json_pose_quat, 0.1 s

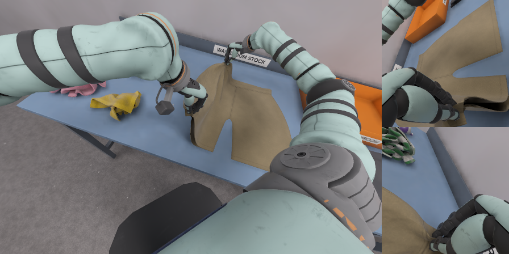R 600 -515 912, 9 10 -99, 100 -1 9, 0, tips 13 30 105, 18 41 105, 4 39 105. L 359 -173 983, 6 6 -100, 9 99 6, 0, tips 14 -36 105, 18 -48 106, 4 -46 106. Base. Head -29 49. Camera 170 -40 1275, 41 -31 -86, -47 -88 10
{"right": {"position": [0.600, -0.515, 0.912], "rotation": [0.001, -0.707, -0.705, -0.066], "gripper": 0.000, "thumb": [0.013, 0.030, 0.105], "index": [0.018, 0.041, 0.105], "middle": [0.004, 0.039, 0.105]}, "left": {"position": [0.359, -0.173, 0.983], "rotation": [0.028, 0.044, 0.998, 0.029], "gripper": 0.000, "thumb": [0.014, -0.036, 0.105], "index": [0.018, -0.048, 0.106], "middle": [0.004, -0.046, 0.106]}, "base": [0.000, 0.000, 0.000], "head": [-0.497, 0.849]}

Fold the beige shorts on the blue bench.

{"right": {"position": [0.600, -0.515, 0.913], "thumb": [0.019, 0.070, 0.080], "index": [0.015, 0.018, 0.091], "middle": [0.005, 0.026, 0.096]}, "left": {"thumb": [0.019, -0.077, 0.079], "index": [0.016, -0.022, 0.091], "middle": [0.004, -0.031, 0.098]}, "base": [-0.003, -0.003, 0.000]}
